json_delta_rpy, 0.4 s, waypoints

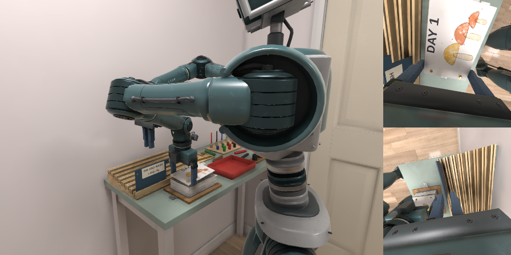R 456 -134 191, 0 0 -100, 90 -44 1, 17. L 321 -137 73, 3 -11 -99, -87 49 -8, 104. Base. Camera 62 627 452, 27 -93 -23, -96 -28 -1

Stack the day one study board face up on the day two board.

{"right": {"position": {"x": -0.1, "y": 0.1, "z": -0.6}}, "left": {"position": {"x": 0.3, "y": -1.0, "z": -8.6}, "rotation": {"roll": 5.2, "pitch": 2.3, "yaw": 0.2}, "grip": 0.87}, "base": {"forward": -0.2, "left": 0.1, "turn_left": 0.0}}
